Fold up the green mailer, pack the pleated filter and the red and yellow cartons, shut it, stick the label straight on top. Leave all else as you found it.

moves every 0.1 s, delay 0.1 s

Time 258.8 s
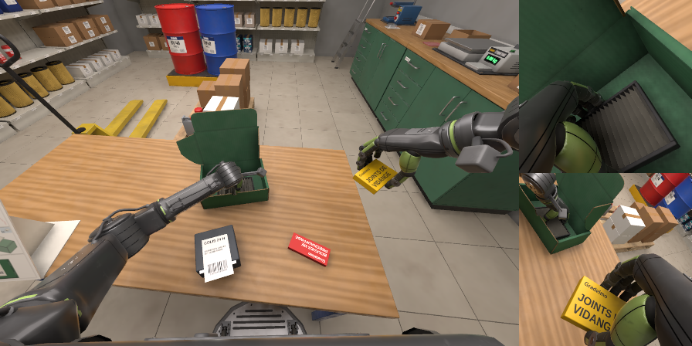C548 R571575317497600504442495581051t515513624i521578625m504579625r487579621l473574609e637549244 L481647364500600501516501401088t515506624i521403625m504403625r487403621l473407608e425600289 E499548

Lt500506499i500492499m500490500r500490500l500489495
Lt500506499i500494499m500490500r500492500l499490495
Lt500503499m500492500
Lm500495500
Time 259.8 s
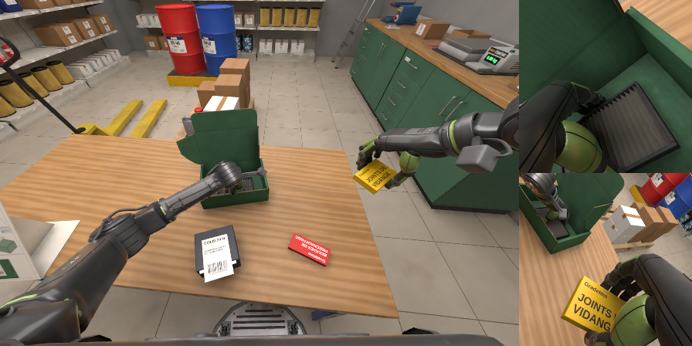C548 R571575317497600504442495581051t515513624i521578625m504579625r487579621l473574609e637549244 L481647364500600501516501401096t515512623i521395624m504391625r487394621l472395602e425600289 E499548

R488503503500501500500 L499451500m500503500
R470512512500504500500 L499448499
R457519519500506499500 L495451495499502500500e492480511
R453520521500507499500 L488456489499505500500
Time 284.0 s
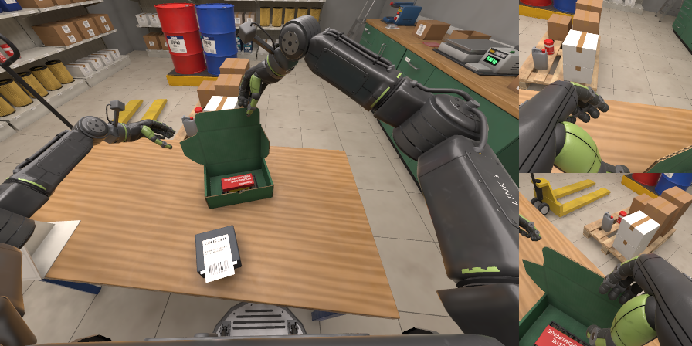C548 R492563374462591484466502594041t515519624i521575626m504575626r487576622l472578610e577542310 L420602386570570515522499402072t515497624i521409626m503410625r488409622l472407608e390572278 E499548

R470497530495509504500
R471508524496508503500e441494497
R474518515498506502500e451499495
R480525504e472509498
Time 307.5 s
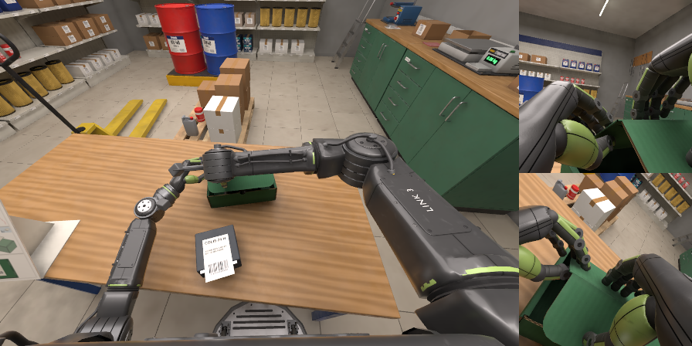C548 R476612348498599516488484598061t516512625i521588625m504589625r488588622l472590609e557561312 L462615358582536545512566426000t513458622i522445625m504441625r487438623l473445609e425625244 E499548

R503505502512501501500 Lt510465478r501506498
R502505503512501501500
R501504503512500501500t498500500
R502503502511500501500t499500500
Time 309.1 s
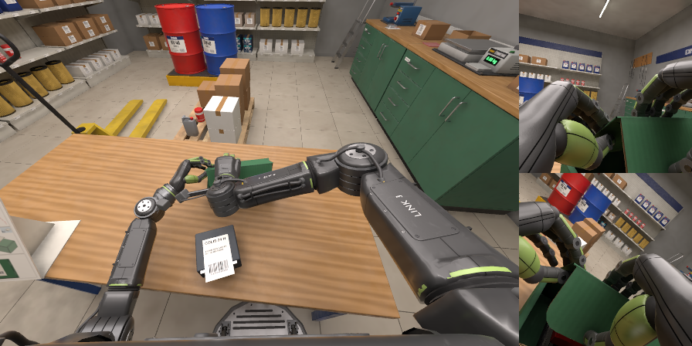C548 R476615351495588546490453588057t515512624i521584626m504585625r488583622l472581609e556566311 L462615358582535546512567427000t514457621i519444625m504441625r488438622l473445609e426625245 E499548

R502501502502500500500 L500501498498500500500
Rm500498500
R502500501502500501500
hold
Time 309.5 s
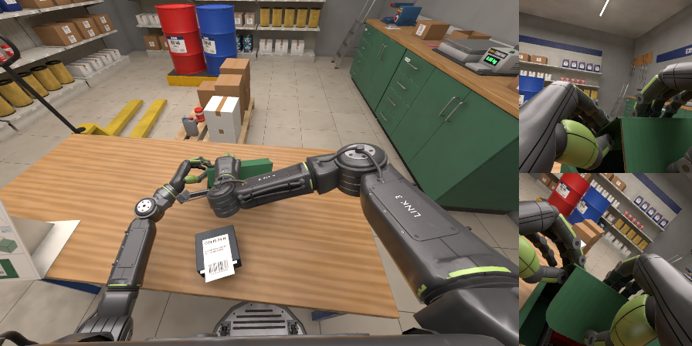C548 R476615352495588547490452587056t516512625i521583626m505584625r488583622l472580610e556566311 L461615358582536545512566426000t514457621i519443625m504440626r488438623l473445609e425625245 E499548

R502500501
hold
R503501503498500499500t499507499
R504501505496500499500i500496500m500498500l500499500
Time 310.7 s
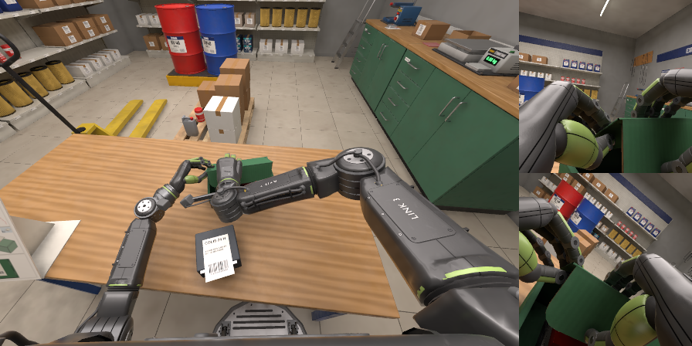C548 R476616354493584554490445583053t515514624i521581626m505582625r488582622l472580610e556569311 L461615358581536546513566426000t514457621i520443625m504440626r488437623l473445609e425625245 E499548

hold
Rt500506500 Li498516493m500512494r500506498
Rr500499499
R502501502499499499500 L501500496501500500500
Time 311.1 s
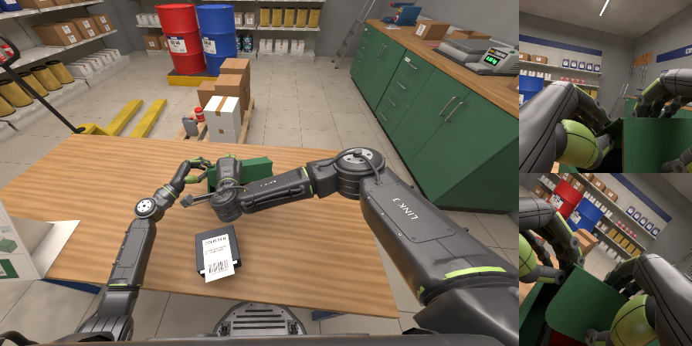C548 R476616354493584554490445583053t515514624i521581626m505582625r488582622l472580610e556569311 L461616358582535545513566426000t514457622i522444625m504440626r488437623l473445609e425625245 E499548

R502503503497496499500 L501503495504500501500
R502505502r500499500e505497501 L501506493506501501500
R502506500i500499500 L501508492507501501500
R502505498500500500500 L501508492507501501500
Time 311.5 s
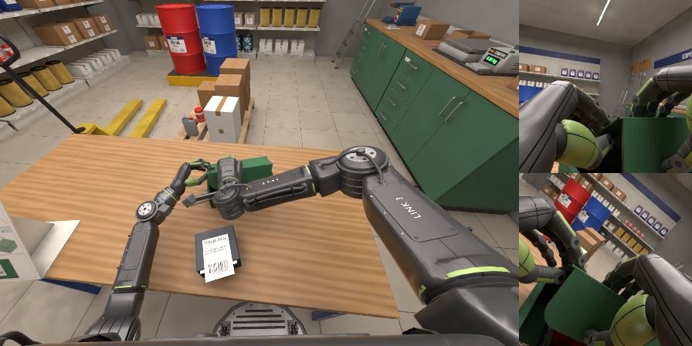C548 R476618353492586551487448585053t516513625i521580626m505582625r488580621l472580610e557568311 L461617357581533548512572431000t514457621i520443625m503440625r487437622l473445609e429626244 E499548

R502504498499500500500 L501508493507501501500e508501498
R502504498498500500500t499509499i500497500m500498500l500498500 L502508493506500501500e504500498
R502504498498500500500 L501508494506500501500e503501499
R502504498498500499500m500498500 L501508494505501501500e502501500
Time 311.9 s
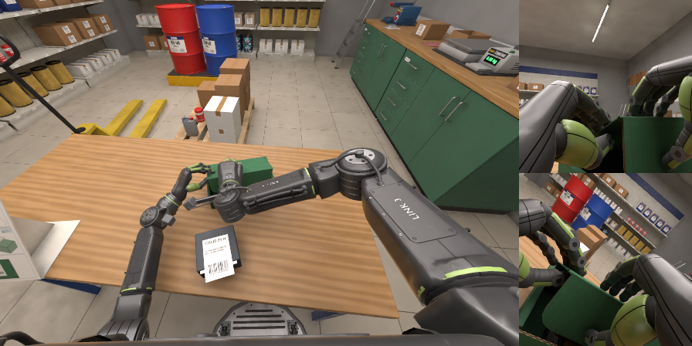C548 R477621352492587549487450586052t515514625i521580626m505581625r488580621l472578610e557569311 L462620355581529552511579440000t514457621i520443625m503440625r487438622l473445609e434627243 E499548

R502503498t501508499i500497500m499497500l500498500 L501506495e499500499
R501501499499500500500i500496500r500499500 L501504496501500500500e497499499
Le497499499
Rm500498500 L500501497499501500500
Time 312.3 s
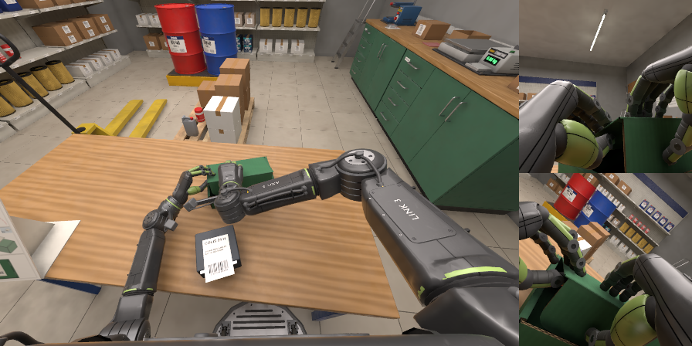C548 R477622351492588547486452587050t515515624i521579626m504580625r488580621l472576610e558569310 L462622354580526553510583444000t514457621i520443625m503440625r487437622l473445609e434628243 E499548

L500501498
Lt510468480i499514494m502511495r501504499
Lt504485493i500506498m501505498r500502500
L500500499t500501500i500499500m499500500r500499500
L500499499t500503500i500498500m499497500r500497500l500497500e493499500
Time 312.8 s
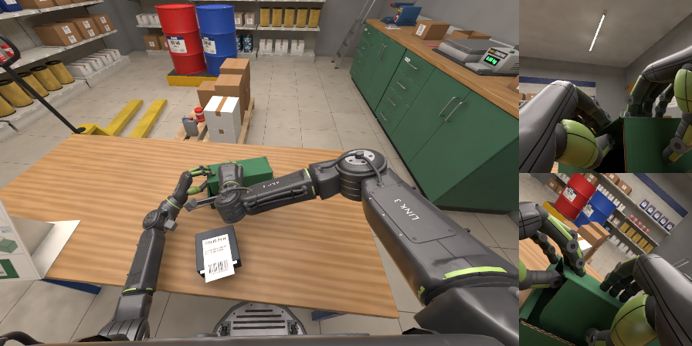C548 R477622351492588547486452587050t515515624i521579626m504580625r488579621l472576610e558569311 L462622354581526553510582444001t514457622i520442625m504439625r487437623l473445609e434627243 E499548

L500499500t500500499i500500499m499500500r500500499l500498500
L499500499t501500500i500499500m500499500r500499500l500497500
R501500500 L497501498t501501500i500497500m500497500r500497500l500496500
L495503497t502514501i500488500m501489499r500494499l500489500
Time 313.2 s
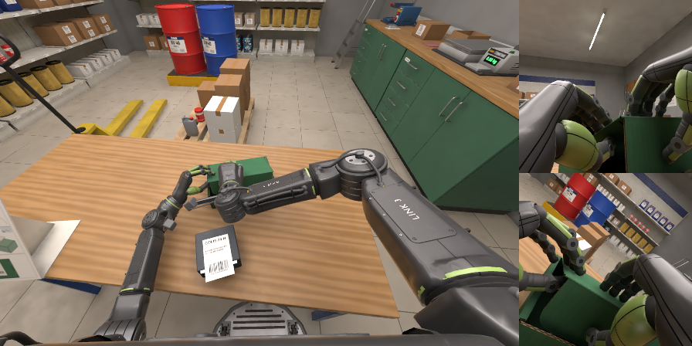C548 R477622352492588547486452587049t515515624i521579626m504580625r488579621l472576610e558569311 L462622354581527552509582443008t513462622i521440625m503437626r487435622l473443609e432627243 E499548

L493504497t503511501i500493499m501494499r500497499l500492500
L493502497t502518501i500489499m501489499r500490499l500489500
L492501497t501509501i500495500m501497500r500496500l500490500
R502500499500499500500 L485499496t500505501m500499501
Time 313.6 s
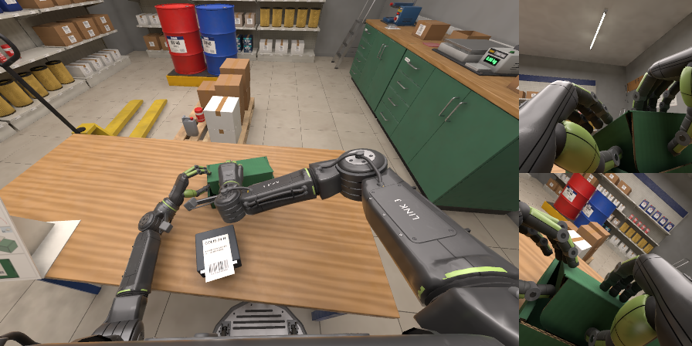C548 R477622352492588547486452587049t515515624i521579626m504580625r488579621l472576610e558569311 L458623353581527552509582443035t515477624i521428625m504425625r487426622l473431609e431627243 E499548

R502500499499497500500 L474497494r500502500
R503501500498498499500t500508499i499496499m500497499l500499500 L466492492499500503500t498500500m500502500
R503502499496499499500 L465486490497501508500
R502502497495500499500 L471482490496502513500
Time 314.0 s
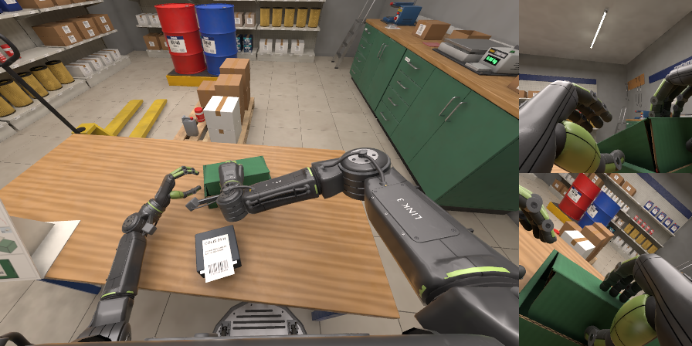C548 R477622351492589545483454587048t516517624i521579625m504580625r488579621l472576610e559569311 L446622351580530552507581442037t515479624i521426625m504427626r487426622l473425609e426625241 E499548

R502502497493500499500 L478480492495503516500e455479493
R501502498492500499500t499506500i500495500m501495500 L483480492494503517500e454475494
R502503498492500499500 L483480492494503517500e456472495
R502503496493500499500t500501500i500499500m500498500 L483480492495503517500e460470497
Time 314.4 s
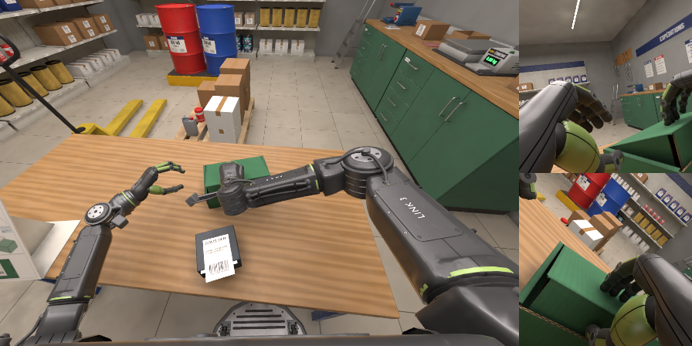C548 R478624350493593536483463591045t516519624i521578625m504580625r488579621l472575610e560568311 L436615347572552546486575436037t515479624i521426625m504427625r487426622l473425609e407617237 E499548

R502501495494500499500t501498500i500502500m499502500 L484480492495503517500e462467498
R502499495495500499500t501495500i500505500m499504500r500503500l500503500 L484480492495502517500
R503499495495500499500t500493500i500506500m500505500r500505500l500505500 L483481492495502517500
R504500495495500499500t499491500i500507500m500506500r500506500l501509500 L488486494496502512500
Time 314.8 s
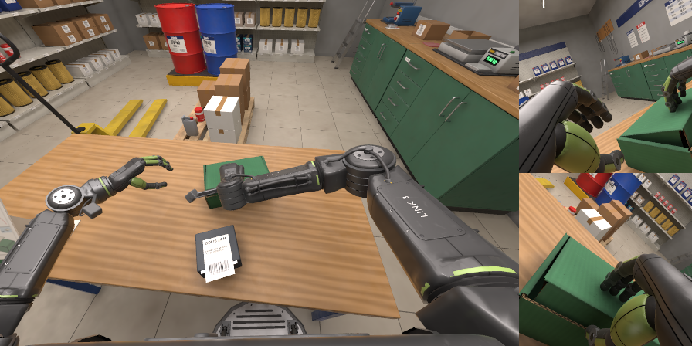C548 R478625348495596528482472594051t516517624i521581625m504584625r488581621l472577610e561567311 L428607344557572538465564431037t515479624i521426625m504427625r487426622l473425609e391603236 E499548

R503500495495500499500i500506500m500505500
R503500495495500499500i500504500m500503500 L501498499
R503500495496500499500t500498500i500502500l500503500
R504500495496500499500l500503500
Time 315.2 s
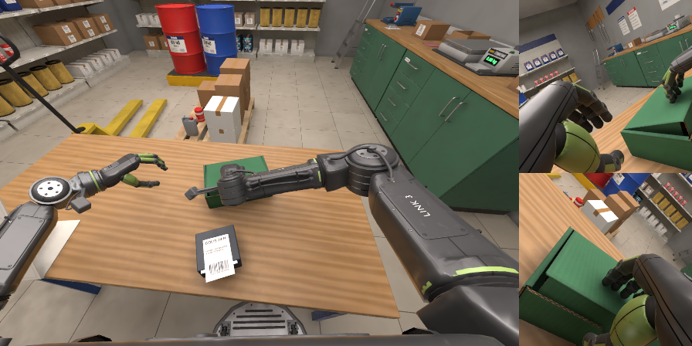C548 R479625347496598522481478596065t515509624i521588625m504591625r488585621l473585610e562566311 L425605343552577535460559430037t515479624i521426625m504427625r487426622l473425609e385596236 E499548

R503500495495500499500m499498500
R502502496496500500500i500499500m499497500e500499500
R502506497i500498500e498500500
R502508497m500496500
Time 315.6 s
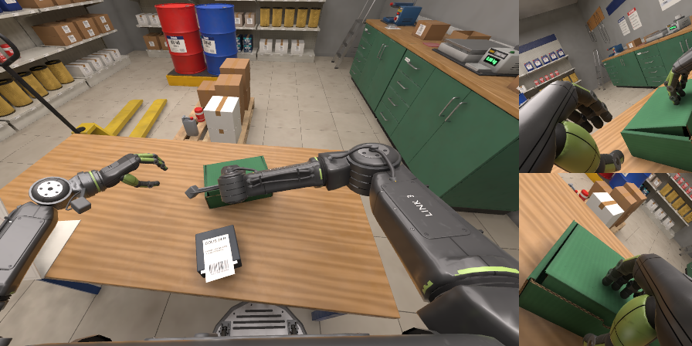C548 R480626345497599516481484597067t515508624i521589625m504592625r488586621l473588610e562566311 L425605343553577536460559430037t515479624i521426625m504427625r487426622l473425609e386596236 E499548

R501507497i500498500m500496500
R501507498i500498500m500495500
R501508498i500498500
R501505498
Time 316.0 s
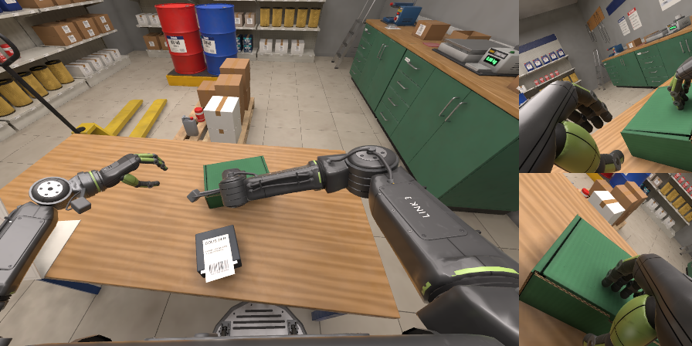C548 R480629344497599516481484597065t515508624i521587625m504589625r488586621l473588610e562567311 L425605343553577536460559430037t515479624i521426625m504427625r487426622l473425609e386596236 E499548

R501501498
Rm501498500
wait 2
R501501499
R501503499
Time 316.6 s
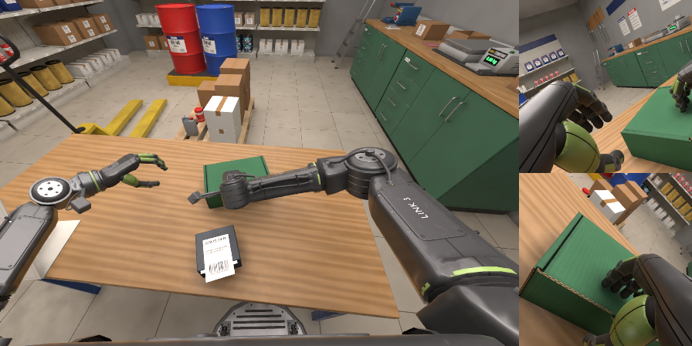C548 R480631344497599516481484597063t515508624i521586625m504587625r488586621l473588610e562568311 L425605343553577536460559430037t515479624i521426625m504427625r487426622l473425609e385596236 E499548

R501504499m500499501
R501506499m500500501 L501499499
R501508499
R501509499m500501501
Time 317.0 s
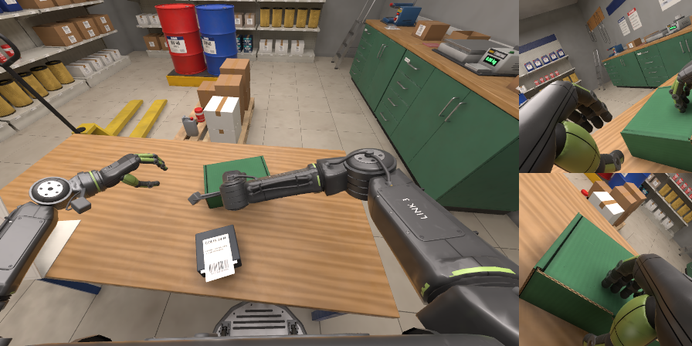C548 R480631345496598517481483597062t515508624i521585625m504587625r488586621l473588610e562569311 L425605343553577536460559430037t515479624i521426625m504427625r487426622l473425609e385596237 E499548

R501499500499500500500i501500500
hold
Rm500501501
R501500498m500500501
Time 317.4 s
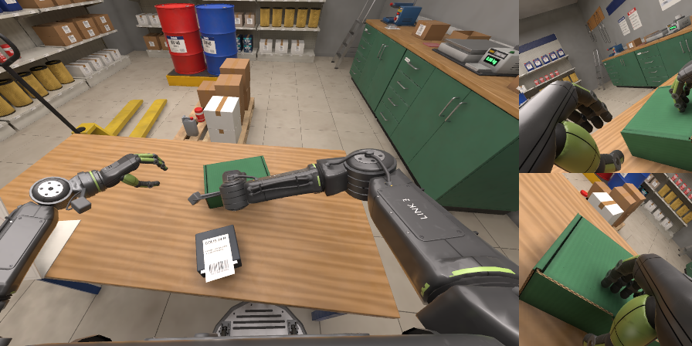C548 R480631344496598517481482597062t515508624i521585625m504587625r488586621l473588610e562569310 L425606343553577535460559430037t515479624i521426625m504427625r487426622l473425609e386596236 E499548

hold
hold
R502480499498500499500m500499500
R505460500t500505500i500494500m500494500r500495500l500496500
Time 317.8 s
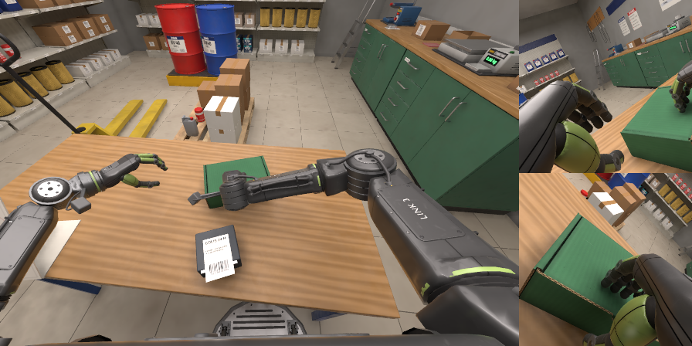C548 R480630344497599516481483597063t515508624i521585625m504588626r488586621l473588610e562569311 L425605343553577536460559430037t515479624i521426625m504427625r487426622l473425609e385596236 E499548

R516456502499497499500m500488499l500490500e518471504
R529464502498494499500t500505500r500495500
R540472503497493500500t500504500i500495500m500494500r500495500l500498499
R545479504497492500500t500504500i500495500m500498500r500495500l500499499
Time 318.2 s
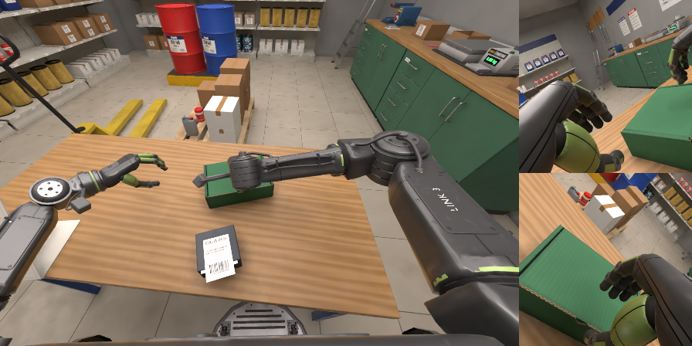C548 R489613345497599514476486596050t515513624i521580625m504576625r488580621l473578610e571559312 L425605343553577536460559430037t515479624i521426625m504427625r487426622l473425609e386596236 E499548

R546482505497491499500t500504500l500499500e548483487
R546482505497491499500t500501500i500499500m500499500e548483483
R546483504498491499500t500509499i499496499m500497499e546485480
R544484503498492499500t500503500i500499500m500499500
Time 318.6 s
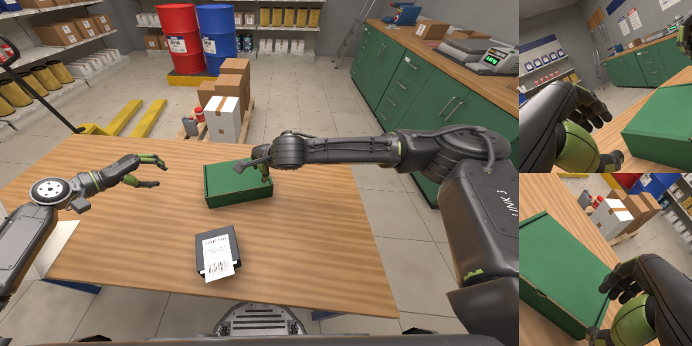C548 R508606347496599509463490592043t515517624i521575625m504575625r488576621l473578609e592552306 L425606343553577536460559430037t515479624i521426625m504427625r487426622l473425609e385596236 E499548

R528490501498495499500t500508499i500495500m500498500
R510495500499498500500t500497501i500502501m500502501
hold
Ri500503500m500502500
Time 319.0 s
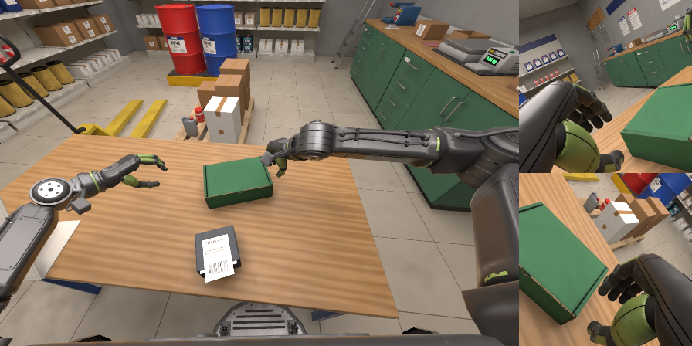C548 R517603348497600508457492590035t516523624i521572625m504574625r488576621l473578609e603549300 L425606343553577536460559430037t515479624i521426625m504427625r487426622l473425609e385596236 E499548

Rt500498500
hold
R502500499
hold
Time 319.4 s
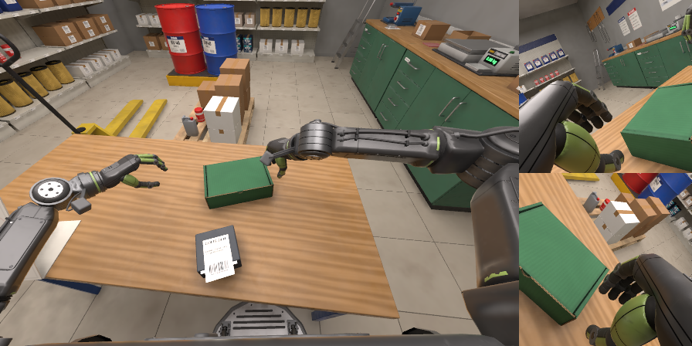C548 R517603348497600508457492590042t515518625i521575625m504575625r488576621l473578609e603549300 L425606343553577536460559430037t515479624i521426625m504427625r487426622l473425609e385596236 E499548

hold
hold
B496501496
B484504485
B469508472
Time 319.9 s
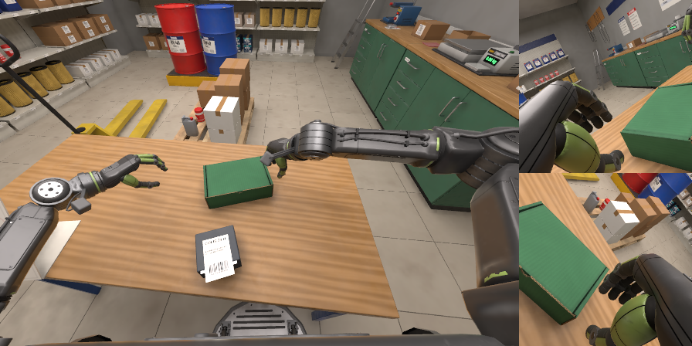C548 R518603348497600507457492590042t515518625i521575625m504575625r488576621l473578609e603549299 L425606342553577535460559430037t515479624i521426625m504427625r487426622l473425609e385596236 E499548

B457510462
B454511459
B459510463
B471507474
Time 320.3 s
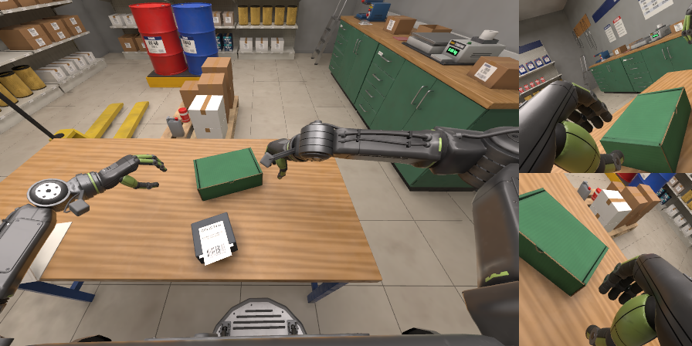C548 R517602347497600508457491590042t515518625i521575625m504575625r488576621l473578609e603549299 L425605342553577536460560430037t515479624i521426625m504427625r487426622l473425609e385596235 E499548

hold
hold
hold
hold
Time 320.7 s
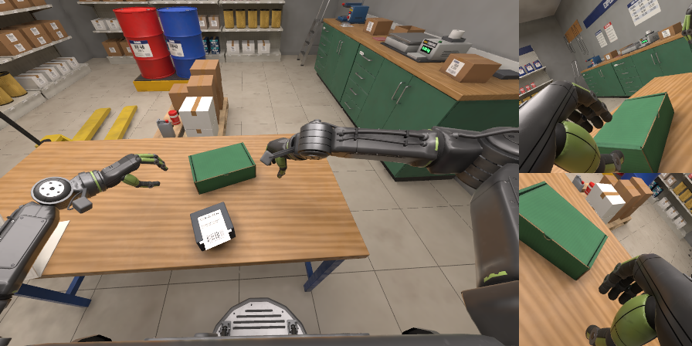C548 R518603349497600508457491590042t515518625i521575625m504575625r488576621l473577609e604549302 L425606344553577536460560430037t515479624i521426625m504427625r487426622l473425609e386596239 E499548

hold
hold
hold
hold
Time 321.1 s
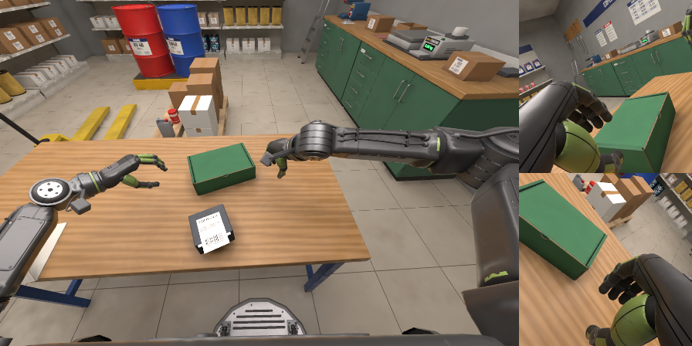C548 R517603348497600508457492590042t515518625i521575625m504575625r488576621l473577609e603549300 L425606342553577536460559430037t515479624i521426625m504427625r487426622l473425609e385596236 E499548

hold
hold
hold
Rt499497500i499505501m500495498r500499500
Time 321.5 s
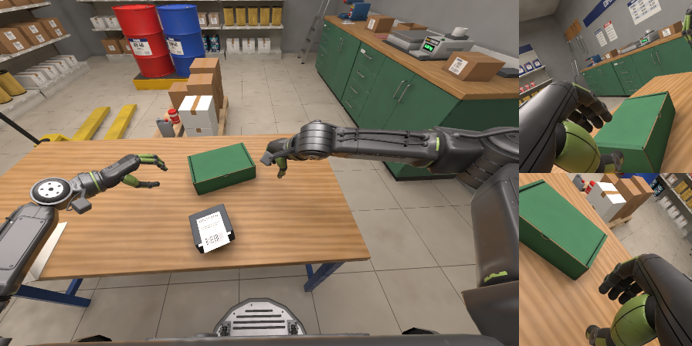C548 R518603348497600507457492590042t515518625i521575625m504575625r488576621l473577609e603549299 L425606343553577535460559430037t515479624i521426625m504427625r487426622l473425609e385596236 E499548

Rt500488501i498515502m501480487r500487495l501494499
Rt500477500i496521500m501473471r501468476l503477491
Rt500474498i495522498m502475456r502466456l506462470
Rt500481498i496516497m501487468r501481457l505469457
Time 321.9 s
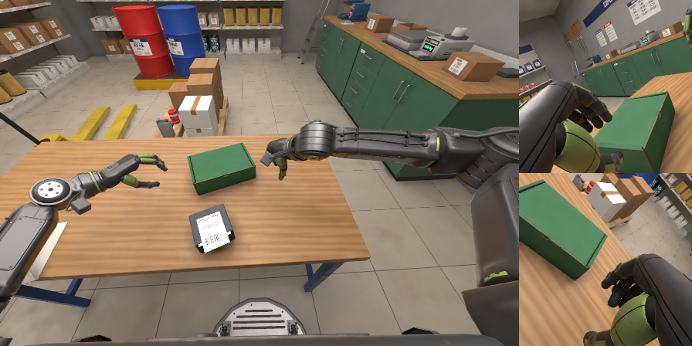C548 R518603348497600508457492590051t515507626i519589627m505556611r489560614l474568608e603549300 L425606343553577536460559430037t515479624i521426625m504427625r487426622l473425609e385596236 E499548

Rr500495474l502486464
Rm500499494r501500491l500499480
Rm500500495l501501495
Rm500501496r501500498l501500498
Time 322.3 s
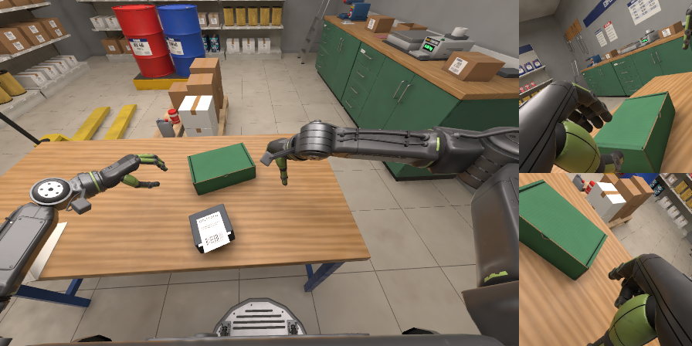C548 R518603348497600508457492590070t515488623i515604624m506543579r489540571l478538563e603549300 L425606343553577536460559430037t515479624i521426625m504427625r487426622l473425609e385596236 E499548

R500500498500499500500r500500498l501500498
R499503495499497500500r500500498
R497507490497495500500r500500498e499509500
R494510485495492500500r500500498l500501499e500512500
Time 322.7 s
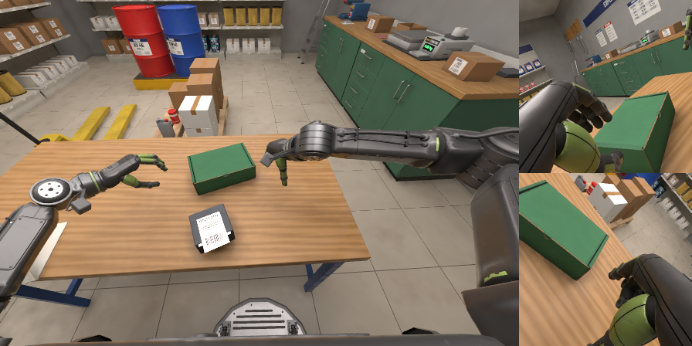C548 R517604347497600507455492589071t515488623i515604624m506544575r490540569l479538560e603549300 L425606343553577536460559430037t515479624i521426625m504427625r487426622l473425609e385596236 E499548

R492513480494489501500e501514499
R490515476493486501500e502518498
R489518471492484502500r500501499e501523497
R486518467492482504500e501525496
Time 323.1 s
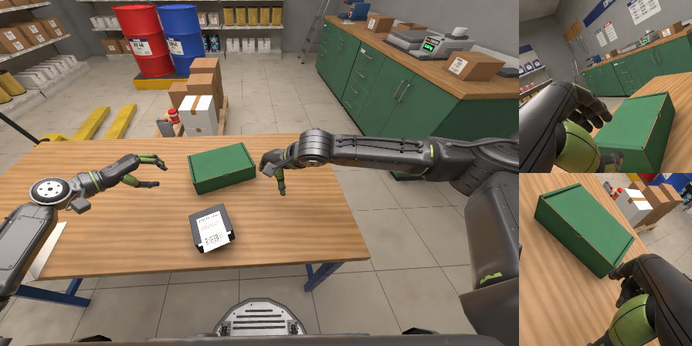C548 R513609339496600498442500581071t515488623i515604624m506544575r490540567l479539559e604556299 L425606343553577536460559430037t515479624i521426625m504427625r487426622l473425609e385596236 E499548

R486517464493480506500e503529493
R485515462493478508500e503531491
R485512460494478511500e501533489
R484509459495478513500e501534487
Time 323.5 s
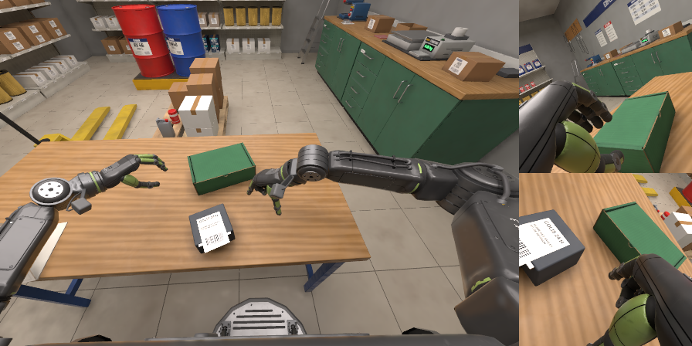C548 R507617324491598485420502561071t515488623i515604624m506544575r490540566l479539559e604568297 L425606343553577536460559430037t515479624i521426625m504427625r487426622l473425609e385596236 E499548

R485506460496479516500e502534484
R485502462498480519500e503534481
R487498465500482520500e503534478
R488495468502485522500e503533475
